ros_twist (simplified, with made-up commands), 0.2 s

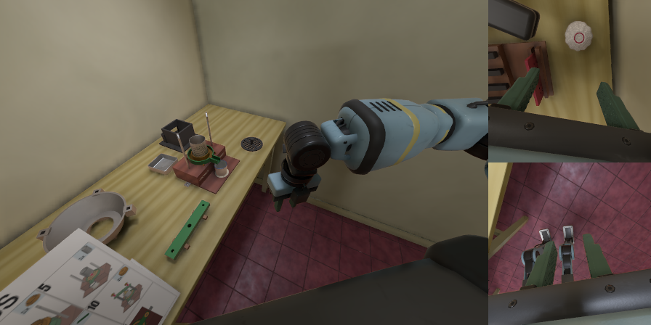R 395 -177 170, 1 0 -100, 7 -100 0, 36. L 264 794 161, 0 0 -100, 89 45 0, 77. Base. Head -12 45. Camera 187 -17 569, 69 -15 -71, -21 -98 0

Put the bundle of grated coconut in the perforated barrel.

right_twist: {linear: {x: 0.000, y: 0.000, z: 0.000}, angular: {x: 0.00, y: 0.00, z: 0.00}}
right_gripper: {position: 0.036}
left_twist: {linear: {x: -0.025, y: 0.055, z: -0.064}, angular: {x: -0.01, y: -0.01, z: 1.71}}
left_gripper: {position: 0.077}
cmd_vel: {linear: {x: 0.000, y: 0.000}, angular: {z: 0.00}}
head: {pan: 0.00, tilt: 0.00}
